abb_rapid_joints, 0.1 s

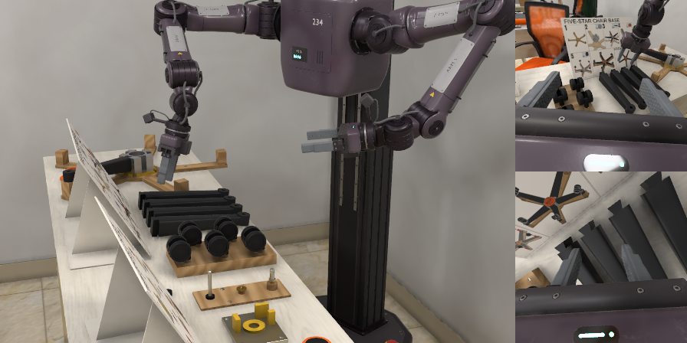R joints 95 32 -116 98 -62 -16 29, 528 -149 125, 29 -6 -96, -78 -59 -20, 55. L joints 7 109 -68 129 41 31 -116, 380 242 279, 61 -78 -15, -79 -62 -2, 110. Torso joints 754. Base. Camera 1559 1368 735, -64 -71 -31, -74 67 0
T_ROB_R: MoveAbsJ [94.7,31.8,-116.5,98.0,-61.8,-16.0,29.0], vmax, fine, tool0;
T_ROB_R: g_MoveTo 55.1;
T_ROB_L: MoveAbsJ [6.6,108.7,-68.4,129.0,41.4,31.1,-115.8], vmax, fine, tool0;
T_ROB_L: g_MoveTo 110.0;
Set_torso [754.3];
Set_base [0.0,0.0,0.0];

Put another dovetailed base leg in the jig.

T_ROB_R: MoveAbsJ [95.9,19.4,-118.1,93.4,-64.1,-14.6,21.1], vmax, fine, tool0;
T_ROB_L: MoveAbsJ [6.6,108.7,-68.5,129.0,41.5,31.1,-115.9], vmax, fine, tool0;
